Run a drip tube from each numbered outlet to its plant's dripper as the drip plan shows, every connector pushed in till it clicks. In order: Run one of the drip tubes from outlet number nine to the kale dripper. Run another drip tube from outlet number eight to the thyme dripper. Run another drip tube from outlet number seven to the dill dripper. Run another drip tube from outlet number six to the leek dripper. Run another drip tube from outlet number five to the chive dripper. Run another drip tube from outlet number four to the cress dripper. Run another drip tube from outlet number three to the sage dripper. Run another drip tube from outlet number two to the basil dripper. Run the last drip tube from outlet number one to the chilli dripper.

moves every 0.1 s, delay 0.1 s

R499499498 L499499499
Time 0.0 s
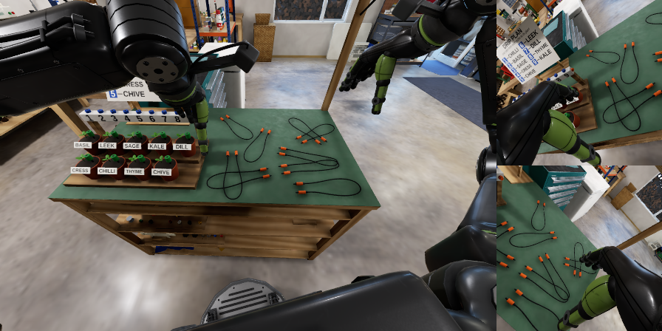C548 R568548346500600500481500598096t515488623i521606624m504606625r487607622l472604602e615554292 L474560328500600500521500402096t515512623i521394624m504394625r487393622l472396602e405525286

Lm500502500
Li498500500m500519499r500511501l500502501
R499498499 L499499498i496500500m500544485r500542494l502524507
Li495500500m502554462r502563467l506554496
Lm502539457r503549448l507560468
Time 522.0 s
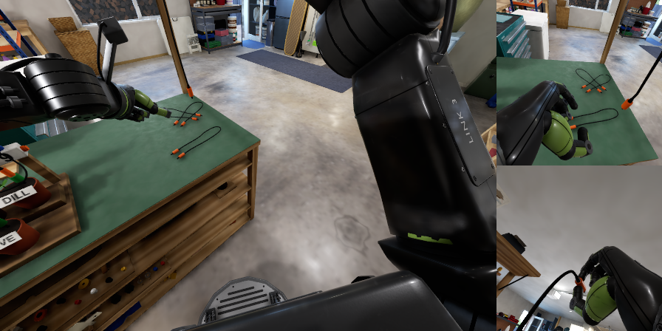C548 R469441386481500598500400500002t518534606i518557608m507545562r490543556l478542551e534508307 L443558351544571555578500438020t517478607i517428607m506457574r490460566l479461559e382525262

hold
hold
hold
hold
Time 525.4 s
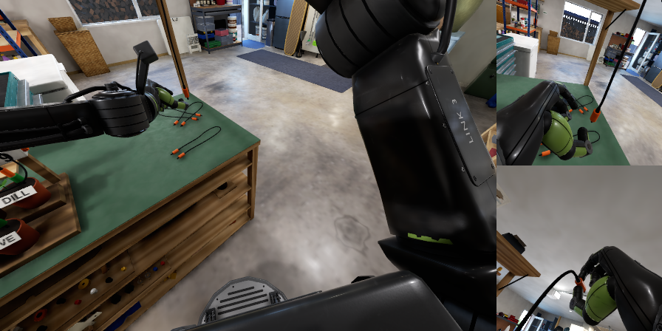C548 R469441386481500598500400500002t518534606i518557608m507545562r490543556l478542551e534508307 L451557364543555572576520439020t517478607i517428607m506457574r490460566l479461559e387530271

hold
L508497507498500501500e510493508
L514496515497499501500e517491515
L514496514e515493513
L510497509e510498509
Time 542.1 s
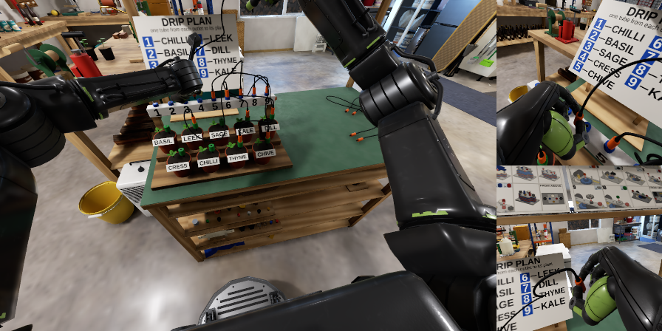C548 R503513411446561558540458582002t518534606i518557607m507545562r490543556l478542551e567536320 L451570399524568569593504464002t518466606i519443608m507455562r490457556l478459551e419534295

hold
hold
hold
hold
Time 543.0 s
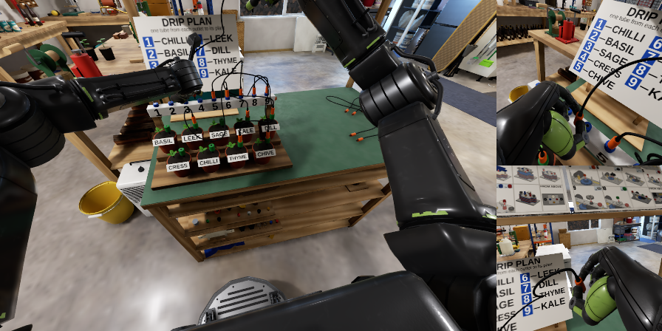C548 R503513411446561558540458582002t518534606i518557607m507545562r490543556l478542551e567536320 L451569399524568569593504464002t518466606i519443608m507455562r490457556l478459551e419534295

R500500499 L506510517
L502505505
Rt499507497 L499503499
L498504497
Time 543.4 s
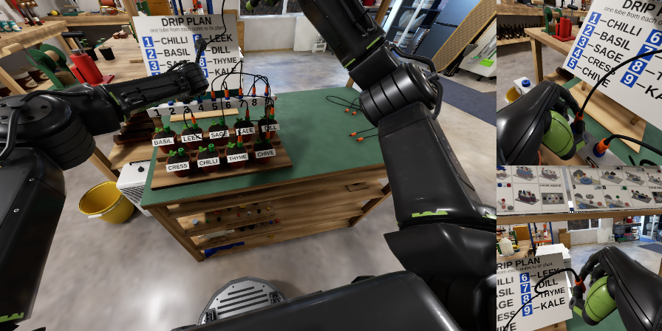C548 R503513411446561558540458582002t518534606i518557607m507545562r490543556l478542551e567537320 L453573406524568569593504464002t518466606i519443608m507455562r490457556l478459551e426539298

L498504498
L499505499
hold
hold
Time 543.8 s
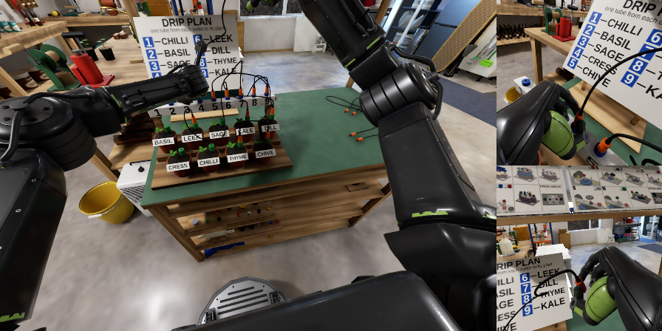C548 R503513411446561558540458582002t517534606i518557607m507545562r490543556l478542551e567537321 L453574407524568569593504464002t519466606i519443607m507455562r490457556l478459551e426540298

hold
hold
Lt499494498
Lt499493498i501509495m500500501
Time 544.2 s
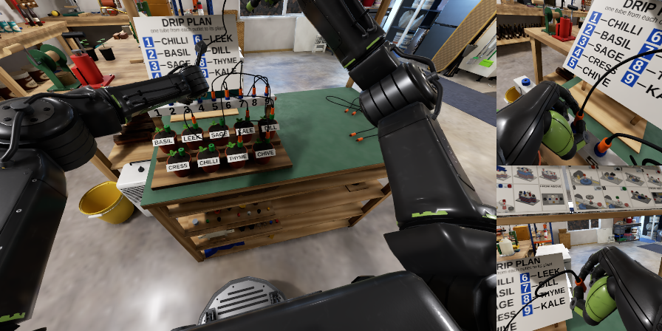C548 R503513412446561558540458582001t517534606i518557607m507545562r490543556l478542551e567537321 L453574407524568569593504464002t519466606i519443607m507455562r490457556l478459551e426540298

Lt500486494i503514491r500500501l500500501
Lt501480489i504519486
L500503498501500503500t501479488i505520485
L500505498502500506500r500499499l500500499
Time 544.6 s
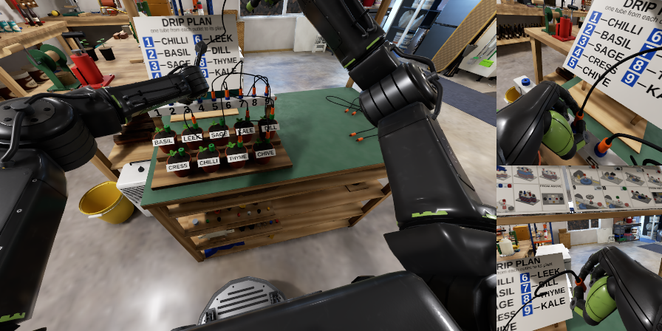C548 R503513411446561558540458582001t517534606i518557607m507545562r490543556l478542551e567537321 L453575407524568570593504464002t519466606i519443607m507455563r490458557l478459552e426540298

L500507498502500508500
L500509498502500508500
L500510498502500507500e506503502
L500511498501500505500e506503502
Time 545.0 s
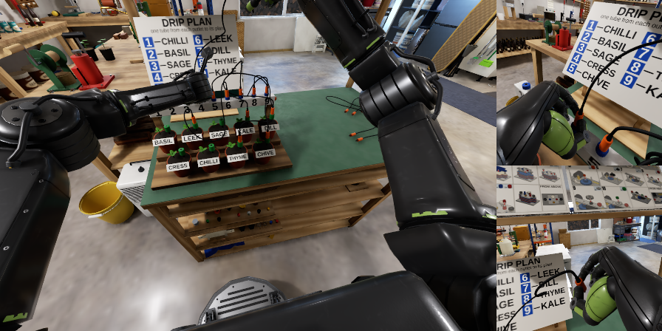C548 R503513412446561558540458582001t517534606i518557607m507545562r490543556l478542551e567537321 L453575407517567572592515464001t520465606i519443607m507455563r490457556l478459551e427540299

L500512498500500504500
L499513498500500504500
L499513498500500503500
hold
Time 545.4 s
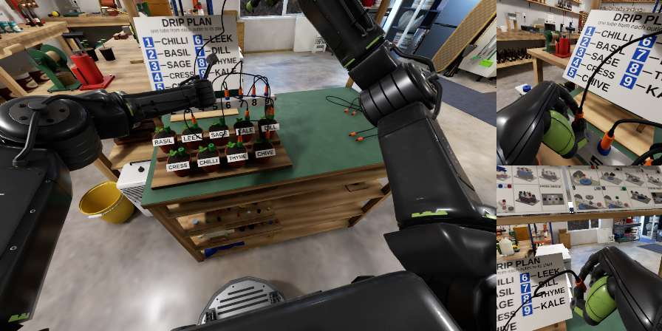C548 R503513412446561558540458582001t517534606i518557607m507545562r490543556l478542551e566537321 L453576407512566574591522465000t522465606i519443607m507455563r490457556l478459551e428540299

hold
hold
hold
L499499499500500500500
Lt496481489m500500499
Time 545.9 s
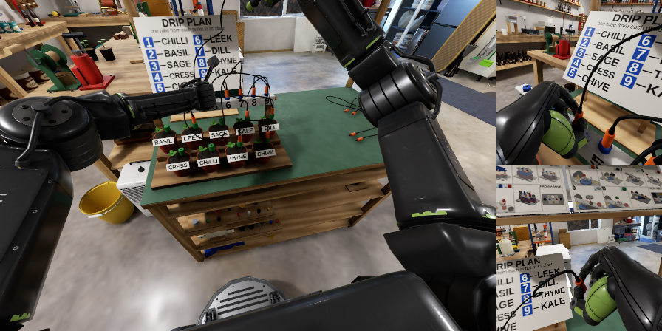C548 R503513412446561558540458582002t517534606i518557608m507545562r490543556l478542551e566537321 L453576407511566574591524465000t522464605i519443607m507455563r490457556l478459551e428540299

hold
hold
L499499498
hold
L499499498
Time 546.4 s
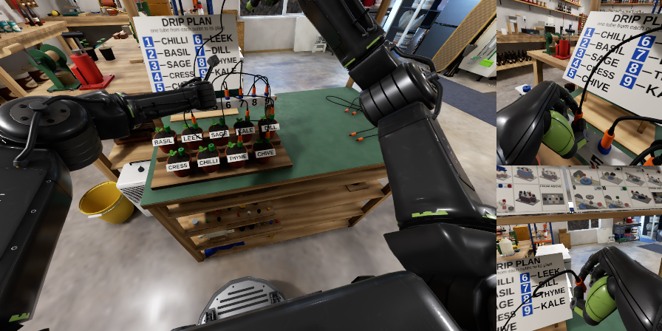C548 R503513411446561558540458582002t517534606i518557608m507545562r490543556l478542551e567537320 L453576407511566574591524465000t521464606i519443607m507455562r490457556l478459551e428540299

hold
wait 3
Rt502507497
Lt499483490i504519487
Lt498492496i502510495
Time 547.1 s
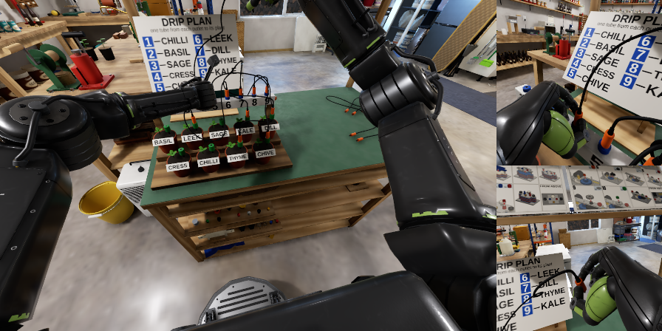C548 R503513411446561558540458582002t517534606i518557607m507545562r490543556l478542551e567537320 L453576406511566574591524465000t521464606i519443607m507455562r490457556l478459551e428540299

Lt500501500i500500501
Lt500503501i500498500
Lt500504500i499496499
Lt498506500i499493499m500501504r500501502l500500501
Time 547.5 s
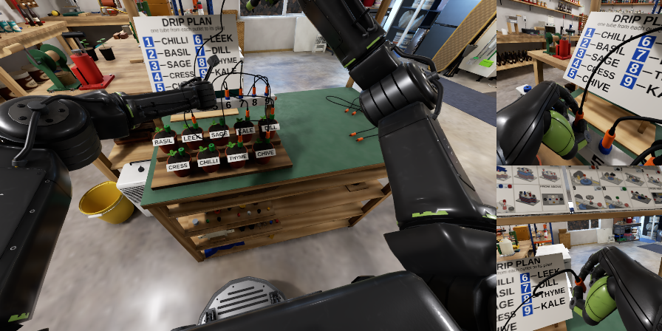C548 R503513411446561558540458582002t518534606i518557607m507545562r490543556l478542551e567537321 L453576406511566574591524465005t521468606i518441607m507455562r490457556l478459551e428540299

Lt497506500i499493500m500501506r500502506l501502505
Lt497502500i499496501m500500506r500501504l501501504
Lm499500506r500503504l501502504
Lm499500505r500502504l501502503
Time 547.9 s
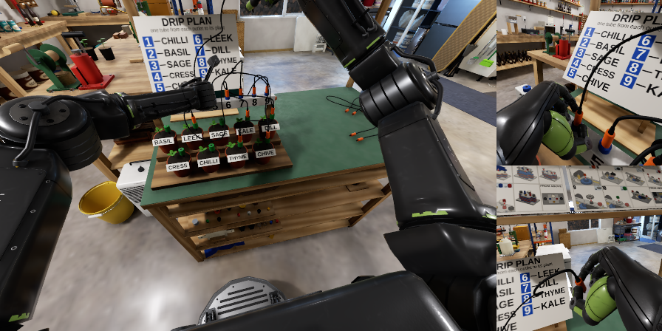C548 R503513411446561558540458582002t518534606i518557607m507545562r490543556l478542551e567537320 L453576406511566574591524465013t518473606i517434608m507456569r490458561l478460555e428540299

Lm500501504l501501503
Lm500500502
Lm500500502r500500502
L498501493m500500501l500500501
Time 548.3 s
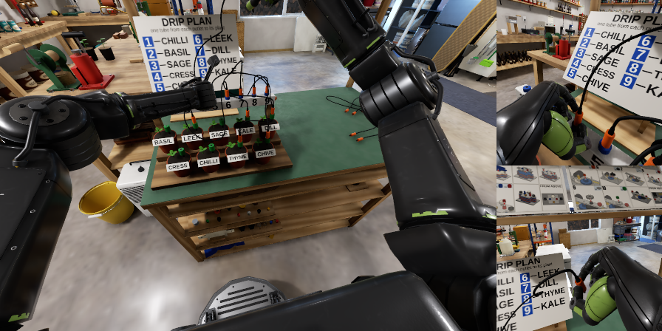C548 R503513411446561558540458582002t518534606i518557607m507545562r490543556l478542551e567537320 L453576406511566574591524465012t518472606i517434608m506456574r490460565l479461558e428540299

L495505485499500500500r500499501
L490497474r500499501
L488483465l500499501e467489487
L486472462e464485482
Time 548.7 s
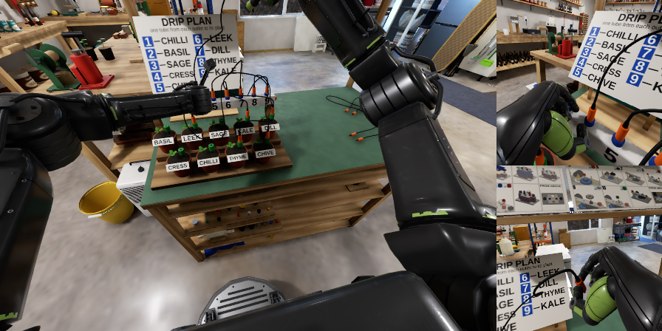C548 R503513411446561558540458582002t518534606i518557607m507545562r490543556l478542551e567537320 L450576398511567574591524465012t518472606i517434608m506457574r490460566l479462559e422538297

L484466462500500499500
L480467463499500498500
L474472465497500497500
L469476465496501495500
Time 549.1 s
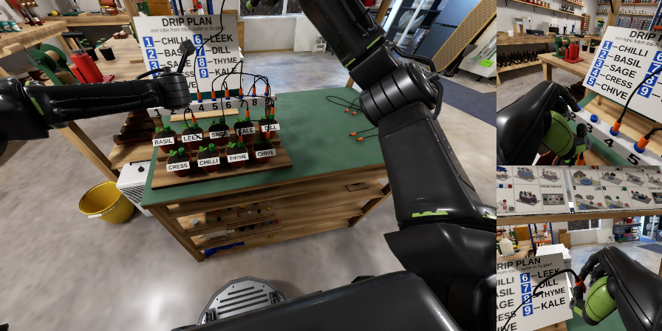C548 R503513411446561558540458582002t518534606i518557607m507545562r490543556l478542551e567537321 L443563383512567573591522465012t518472606i517434608m506457574r490460566l479461560e406530288

L466478465496501494500e463490465
L465478465497501494500e466492463
L466478465497501495500e468496462
L466479465496500495500e471499462
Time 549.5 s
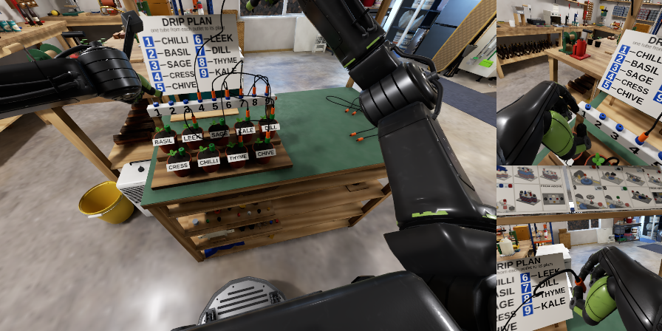C548 R503513412446561558540458582002t518534606i518557607m507545562r490543556l478542551e567536321 L428554368519569570592512463012t518472606i517434608m506457574r490460566l479461560e390526273

L466479466496500494500e474501461
L466480466496501494500e476505461
L466479466497501495500e479507462
L477485476498500497500e487504474
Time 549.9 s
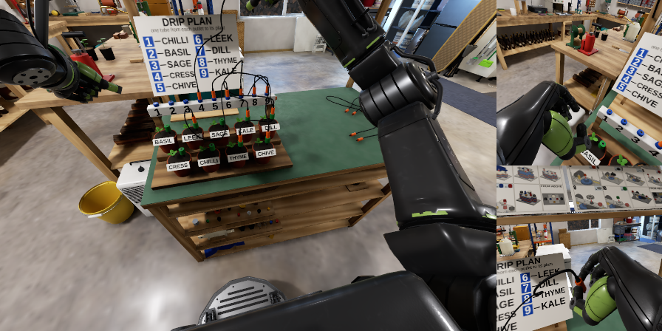C548 R503513412446561558540458582002t518534606i518557607m507545562r490543556l478542551e567537321 L413545353526571566592502462012t518472606i517434608m506457574r490460566l479461560e378527255

L492494490
L501499499499500500500
hold
hold
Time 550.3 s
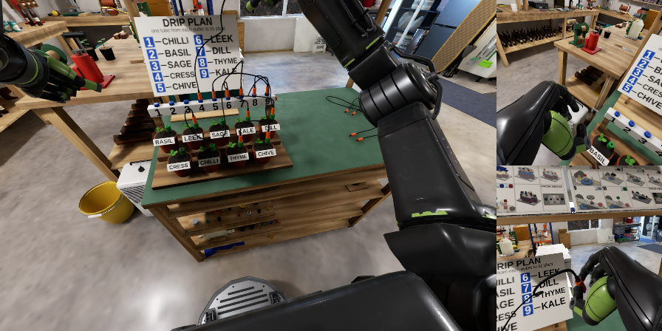C548 R503513412446561558540458582002t518534606i518557607m507545562r490543556l478542551e567537321 L409543349527571565592499462012t518472606i517434608m506457574r490460566l479461560e375528249

hold
R490511484498500502500 L500498498
R480525471496499503500
R476532467495499504500
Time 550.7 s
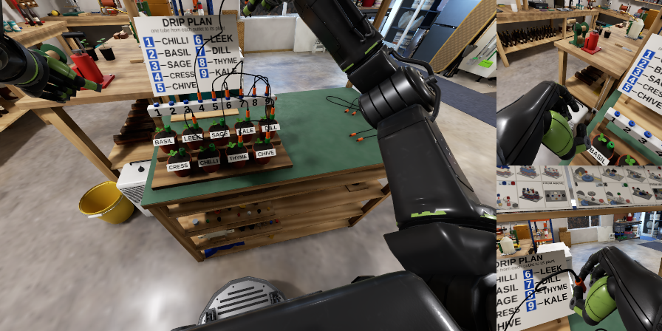C548 R498518406444561556540461583002t518534606i518557607m507545562r490543556l478542551e568540321 L409543349527571565592499462012t518472606i517434608m506457574r490460566l479461560e375528249

R477531467495499504500
R477532466495499504500
R476532466495499504500e498515502
R475531466494498504500e495514502
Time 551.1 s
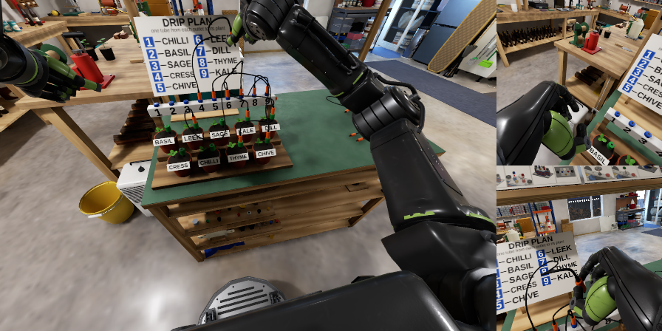C548 R488531393440561552541468585002t518534606i518557607m507545562r490543556l478542551e569547322 L409543349527571565592499462012t518472606i517434608m506457574r490460566l479461560e375528249

R476530466494498504500e493514502
R476532466495499504500
R476530467495499504500
R476531467495498503500
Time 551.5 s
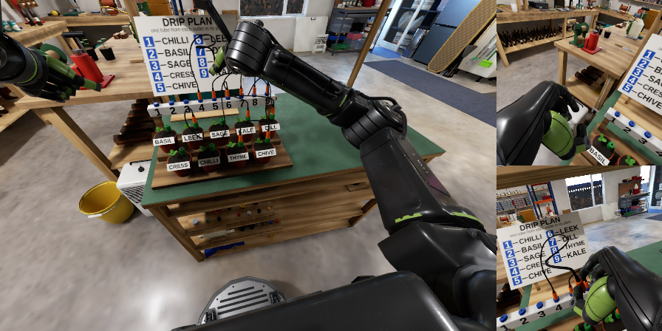C548 R477545379435561546542478588002t518534606i518557607m507545562r490543556l478542551e566553323 L409543349527571565592499462012t518472606i517434608m506457574r490460566l479461560e375528249

R476531467495499503500
R476531467495499504500e483518500
R476531467495499504500e484516500
R477531467495499504500
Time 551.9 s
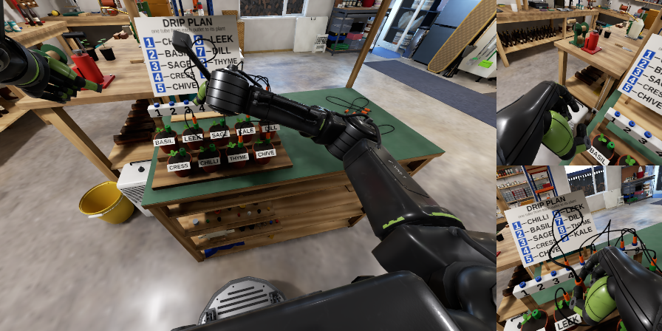C548 R464561362431560540541488590002t518534606i518557607m507545562r490543556l478542551e558563323 L409543349527571565592499462012t518472606i517434608m506457574r490460566l479461560e375528249

R477534468495499504500
R477535473496498503500
R480539481496499502500e485522495
R485537491e490519495
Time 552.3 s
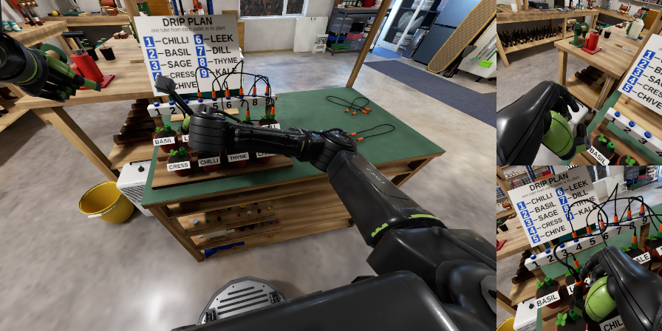C548 R455574352427559535540495592002t518534606i518557607m507545562r490543556l478542551e551570323 L409543349527571565592499462012t518472606i517434608m506457574r490460566l479461560e375528249

R490531499e495517495
R496518501e499510497
hold
hold
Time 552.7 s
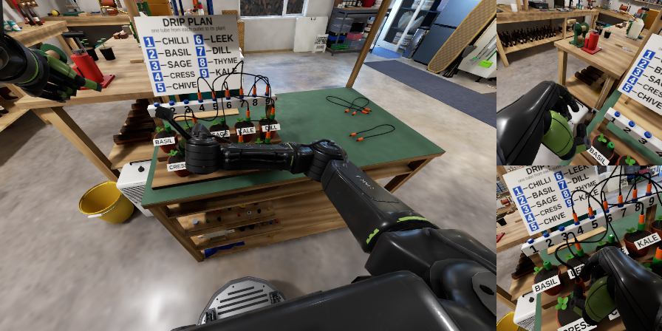C548 R451586351427559534540496592002t518534606i518557607m507545562r490543556l478542551e548577321 L409543349527571565592499462012t518472606i517434608m506457574r490460566l479461560e375528249

hold
hold
hold
R501499500500500501500
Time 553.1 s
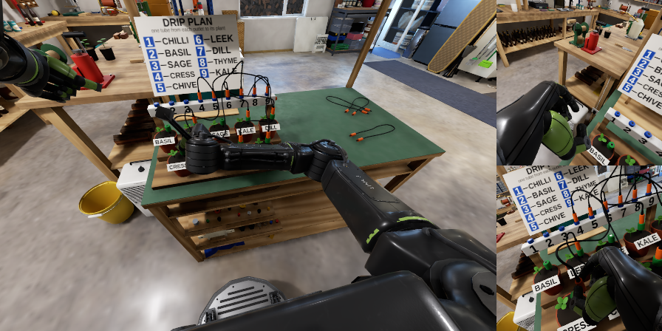C548 R451586351427559534540496592002t518534606i518557607m507545562r490543556l478542551e548577321 L409543349527571565592499462012t518472606i517434608m506457574r490460566l479461560e375528249

hold
hold
hold
R493502503505497501500
R485505506509495502500
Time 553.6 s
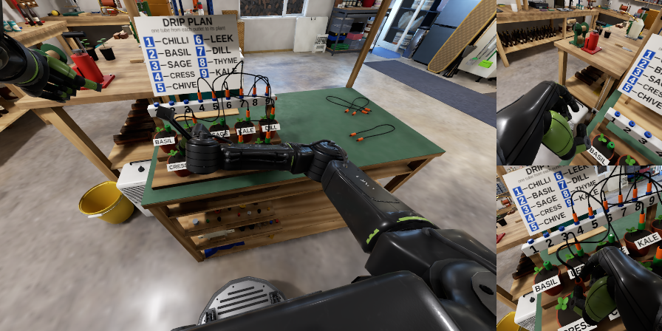C548 R450586351426558534539496592002t518534606i518557607m507545562r490543556l478542551e548578320 L409543349527571565592499462012t518472606i517434608m506457574r490460566l479461560e375528249

R486508506508496502500
R490509504506497502500
R496507502
R500505500
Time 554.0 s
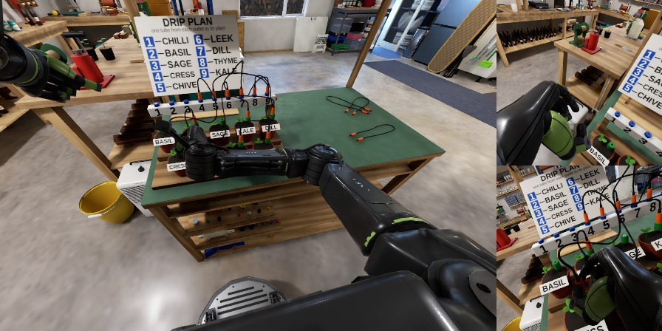C548 R444589354423553536534487593002t518534606i518557607m507545562r490543556l478542551e547580319 L409543349527571565592499462012t518472606i517434608m506457574r490460566l479461560e375528249

R502504499
R502503499
R501503500e500498501
R501503500
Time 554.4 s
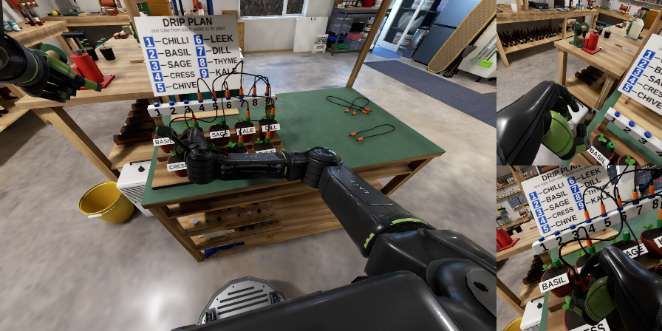C548 R444591354423552536534486593002t518534606i518557607m507545562r490543556l478542551e547582319 L409543349527571565592499462012t518472606i517434608m506457574r490460566l479461560e375528249

hold
hold
hold
Rt499509496i502491495m500500501
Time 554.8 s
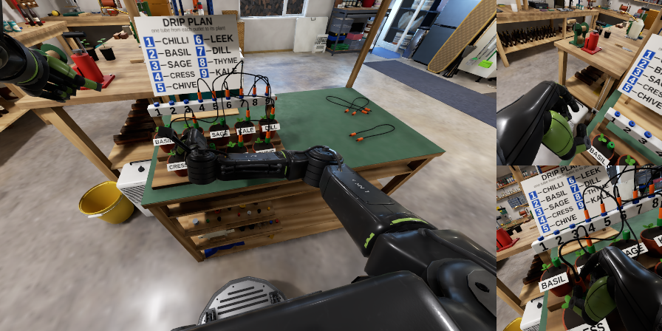C548 R444592354423552536534486593001t519534606i519557607m507545562r490543556l478542551e547581319 L409543349527571565592499462012t518472606i517434608m506457574r490460566l479461560e375528249

R501501500t500516492i503485491r500500501l501500501
R501503500502500499500t501520488i504481487
R501505500504500498500t501521488
R501507500505500498500i504481487r500500499
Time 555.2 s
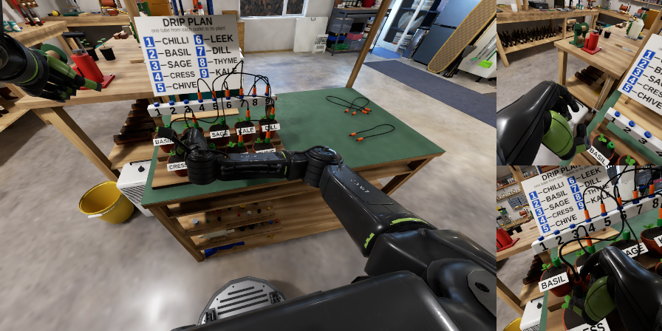C548 R444592355423552537534485593001t519534606i519556607m507545563r490543557l478542551e547581319 L409543349527571565592499462012t518472606i517434608m506457574r490460566l479461560e375528249

R502507500505500498500l500500499
R502508500504500497500
R502510500504500497500
R502511501504500497500
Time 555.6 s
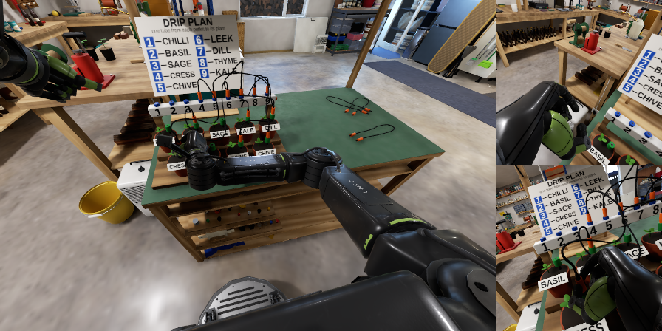C548 R444593355424552540533477592000t520535605i519556607m507545563r490543556l478542551e547582319 L409543349527571565592499462012t518472606i517434608m506457574r490460566l479461560e375528250

R502512501504501497500
hold
hold
R501499500500500500500
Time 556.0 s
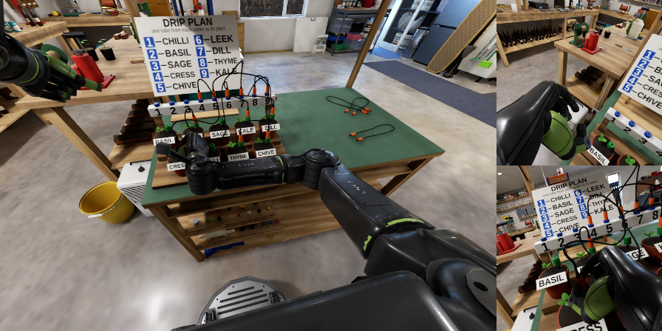C548 R444594355426551544533471590000t521536605i519557607m507545563r490543556l478542551e546583319 L409543350527571565592499462012t518472606i517434608m506457574r490460566l479461560e375528250

hold
hold
hold
R501499499t498519489i504480486m500500499
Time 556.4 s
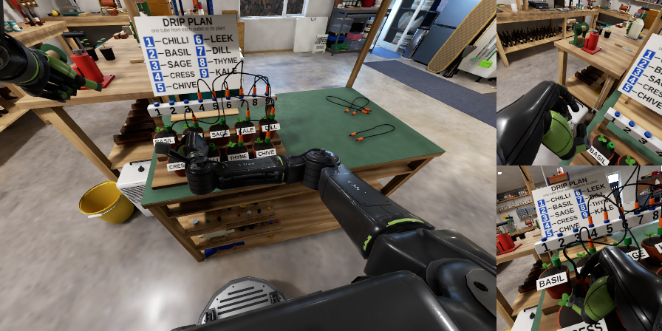C548 R444594355426552543533471590000t521536605i519557607m507545563r490543556l478542551e546582319 L409543349527571564592499462012t518472606i517434608m506457574r490460566l479461560e375528249

hold
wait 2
R501499499
hold
hold
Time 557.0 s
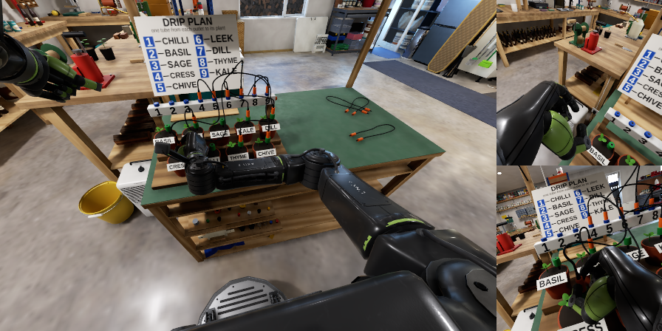C548 R444594354426552543533471590000t520536605i519557607m507545562r490543556l478542551e546583319 L409543349527571565592499462012t518472606i517434608m506457574r490460566l479461560e375528249

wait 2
Rt498511495i502487493
Rt500501500i500498500
Rt500498500i500501500
Rt500496500i499503499
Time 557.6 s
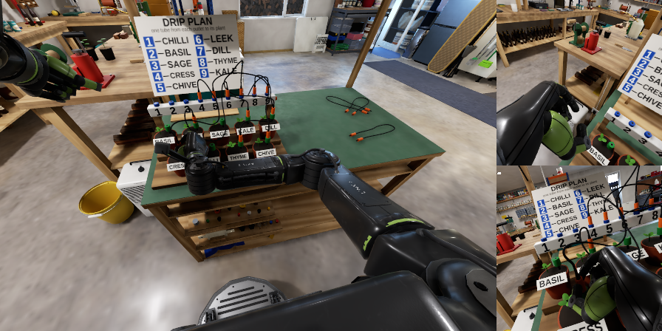C548 R444594354426552544533471590001t520535606i519557608m507545562r490543556l478542551e546583319 L409543349527571565592499462012t518472606i517434608m506457574r490460566l479461560e375528249

Rt499493501i499507499m500499502r500499502l500499501
Rt498492502i499508500m500499506r500499504l500499503
Rt498497500i499505500l501498506
Rm499500506r500499506
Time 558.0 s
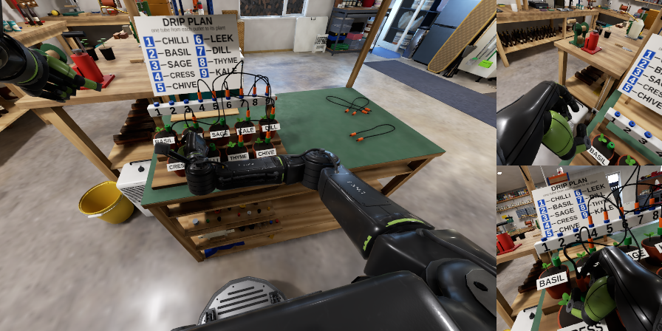C548 R444594354426552543533471590011t519528607i518565608m507544565r490542558l478541552e546583319 L409543349527571565592499462012t518472606i517434608m506457574r490460566l479461560e375528249

Rt499502500i500499500m499500506l500500502
Rr500499505l500500502
Rm500500503r500500502
Rr500500502l501499503
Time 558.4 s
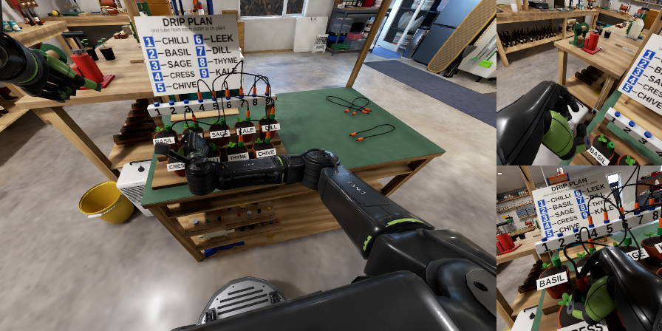C548 R444594354426552544533471590011t518528607i518566608m506543573r490540565l478539557e546583319 L409543349527571565592499462012t518472606i517434608m506457574r490460566l479461560e375528249

R506500498l500500502
R515503495l500500501
R525499491
R534487486499500500500e529494503
